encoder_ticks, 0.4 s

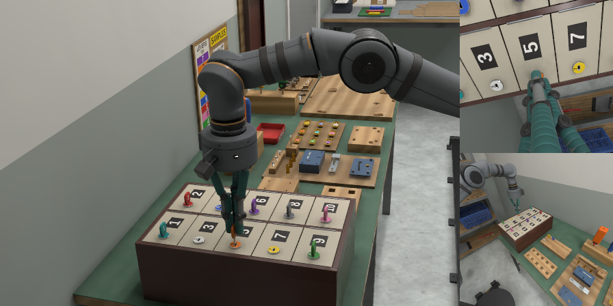R joints -53 41 57 47 -27 91 43, 638 224 175, 0 0 -100, -86 -52 0, 5. Torso joints 791. Base. Camera 315 1107 755, 31 -85 -41, -95 -32 -6
1449,2517,2692,2585,1744,3084,2542,5,791,0,0,2048

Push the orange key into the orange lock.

1438,2529,2703,2592,1753,3061,2548,0,791,0,0,2048
